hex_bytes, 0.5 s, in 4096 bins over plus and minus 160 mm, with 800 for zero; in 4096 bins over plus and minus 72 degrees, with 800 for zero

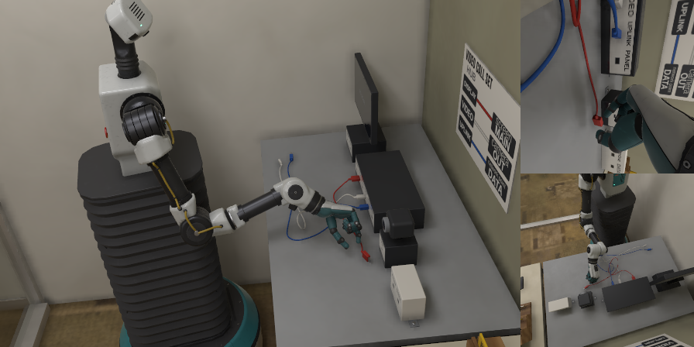R 150 1150 1271, 33 68 -65, 89 1 46, 14, tips 15 27 124, 15 67 125, 7 44 74, -10 40 66, -21 39 59. Base. Camera 1192, -6 57 82, 100 10 0

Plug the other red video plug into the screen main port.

7A08CE99C82F802838DA3800800800800800800800800800800800800800800800800800800
